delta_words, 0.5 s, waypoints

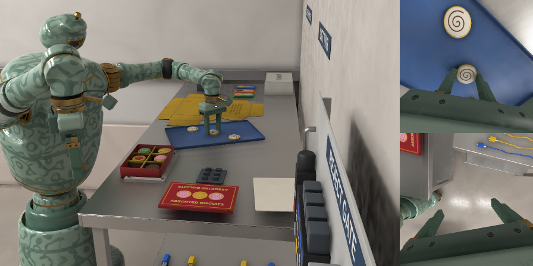R -277 383 862, 0 100 1, 26 1 -96, 110. L 36 626 1707, 0 100 -1, -81 -1 -58, 46. Base. Camera 651, -1 35 94, 100 3 0

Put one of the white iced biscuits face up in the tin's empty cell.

R right 0 L left 36 up 59 near 45 tipaway 0 close 2 B500500500
